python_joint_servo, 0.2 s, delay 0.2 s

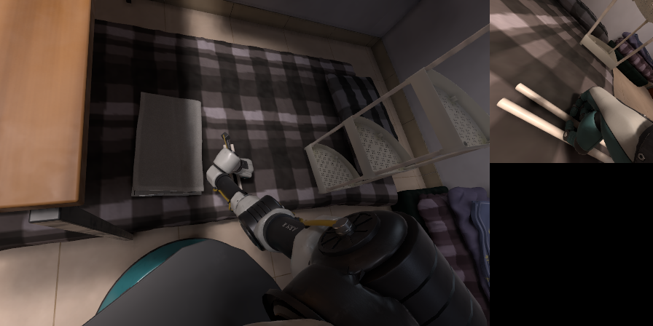R joints 32 14 40 -22 -60 129, 343 -477 124, 0 0 -100, -45 -89 0, 2, tips 18 33 109, 19 55 107, 7 44 64, -9 41 57, -20 38 54. Torso joints 12. Base. Head -43 47. Camera 279 -57 1012, 7 -47 -88, -59 -73 34
arm.servo_j([0.557, 0.249, 0.694, -0.388, -1.049, 2.244])
arm.gripper.move(0.002)
arm.move_thumb(0.018, 0.033, 0.109)
arm.move_index(0.019, 0.055, 0.107)
arm.move_middle(0.007, 0.044, 0.064)
arm.move_ring(-0.009, 0.041, 0.057)
arm.move_little(-0.020, 0.038, 0.054)
torso.move(0.012)
base.move(0.000, 0.000, 0.000)
head.move(-0.751, 0.813)

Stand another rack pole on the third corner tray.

arm.servo_j([0.461, 0.281, 0.945, -0.308, -1.181, 2.170])
arm.gripper.move(0.000)
arm.move_thumb(0.020, 0.055, 0.093)
arm.move_index(0.023, 0.038, 0.096)
arm.move_ring(-0.010, 0.041, 0.058)
arm.move_little(-0.020, 0.038, 0.055)
